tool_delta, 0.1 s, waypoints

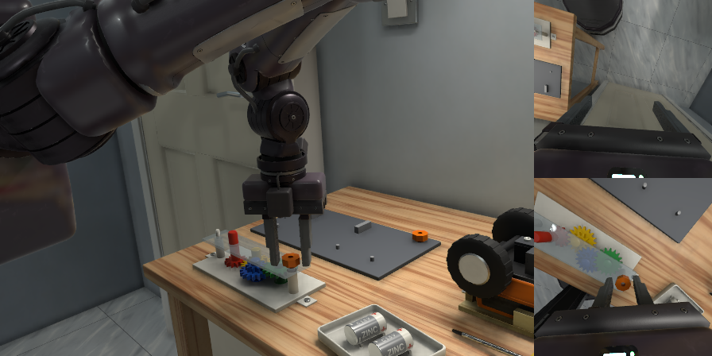R 4 316 678, 0 100 0, 97 0 -23, 36. L -278 80 1151, 0 100 0, -76 0 65, 110. Base. Camera 373, -3 28 96, 100 9 0

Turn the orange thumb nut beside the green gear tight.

R500500501500500421500 L499500501500500500500 B500500500
